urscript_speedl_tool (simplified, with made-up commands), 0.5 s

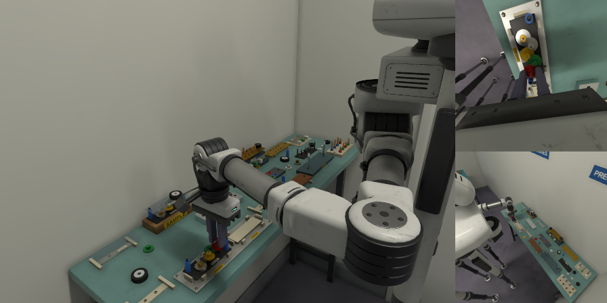R -47 486 614, 0 100 0, -78 0 63, 19. Base. Camera 1347, -2 39 92, 100 5 0

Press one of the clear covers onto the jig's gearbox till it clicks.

speedl(in_tool([0.048, 0.081, -0.095, 0.00, 0.00, 0.00]), a=5)
rq_move(119)
set_base([0.000, 0.000, 0.000])
